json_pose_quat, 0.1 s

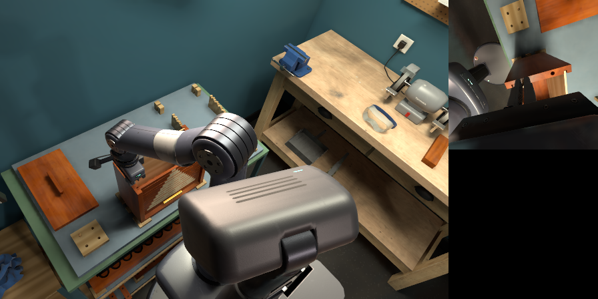R 402 92 287, 0 0 -100, 100 0 0, 7. Base. Camera -57 300 1146, 35 -50 -79, -66 -73 17
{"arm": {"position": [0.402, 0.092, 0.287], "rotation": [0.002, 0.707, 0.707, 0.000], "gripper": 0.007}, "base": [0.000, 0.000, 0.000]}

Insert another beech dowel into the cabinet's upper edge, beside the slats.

{"arm": {"position": [0.403, 0.092, 0.286], "rotation": [0.001, 0.707, 0.707, 0.001], "gripper": 0.000}}
